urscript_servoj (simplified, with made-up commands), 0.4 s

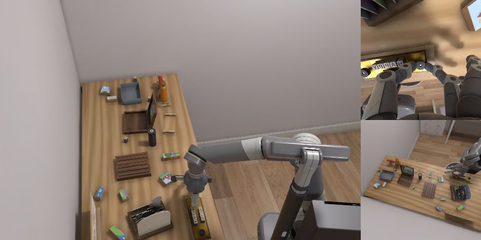R joints -64 12 15 106 -24 74 56, 170 470 50, 0 0 -100, 100 4 0, 18, tips 0 -22 176, 30 113 166, 0 19 177, -30 113 167. Torso joints 514. Base. Camera -744 479 1433, 71 4 -71, 7 -100 1
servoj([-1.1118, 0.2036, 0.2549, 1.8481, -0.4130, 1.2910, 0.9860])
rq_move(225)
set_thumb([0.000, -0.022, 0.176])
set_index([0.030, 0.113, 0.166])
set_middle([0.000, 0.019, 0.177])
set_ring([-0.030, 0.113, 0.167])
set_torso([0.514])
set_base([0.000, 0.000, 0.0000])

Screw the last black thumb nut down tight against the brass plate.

servoj([-1.1832, 0.2002, 0.1758, 1.8464, -0.4027, 1.2930, 1.7878])
rq_move(249)
set_thumb([0.000, -0.002, 0.167])
set_index([0.030, 0.100, 0.174])
set_middle([0.000, -0.008, 0.165])
set_ring([-0.030, 0.107, 0.171])
set_base([0.000, 0.000, -0.0003])
